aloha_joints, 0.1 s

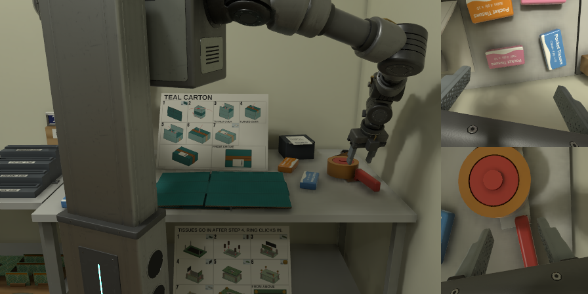R joints 59 56 -88 70 -39 1 -112, 575 -476 84, 35 21 -91, 52 -85 0, 58. L joints 94 50 -113 96 -70 1 135, 514 398 224, 0 0 -100, 0 100 0, 110. Torso joints 873. Base. Camera -748 -532 517, 88 37 -30, 39 -92 -1
[1.646, 0.868, -1.966, 1.668, -1.230, 0.017, 2.364, 1.00, 1.030, 0.985, -1.532, 1.217, -0.686, 0.020, -1.947, 0.53, 0.873, 0.000, 0.000, 0.000]

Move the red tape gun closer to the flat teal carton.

[1.646, 0.868, -1.966, 1.667, -1.230, 0.017, 2.364, 1.00, 0.985, 0.920, -1.547, 1.082, -0.631, 0.073, -1.994, 0.53, 0.873, 0.000, 0.000, 0.000]
